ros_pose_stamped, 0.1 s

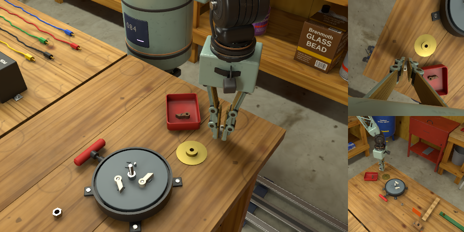R 438 584 40, 0 0 -100, 39 -92 0, 9. Camera 963 853 660, -55 -45 -70, -62 78 -1
pose: {position: {x: 0.4382, y: 0.5843, z: 0.0397}, orientation: {x: -0.980, y: -0.197, z: -0.002, w: 0.001}}
gripper: {position: 0.0085}

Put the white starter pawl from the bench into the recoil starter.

pose: {position: {x: 0.4632, y: 0.5721, z: 0.0567}, orientation: {x: -0.991, y: -0.137, z: -0.002, w: 0.000}}
gripper: {position: 0.0001}
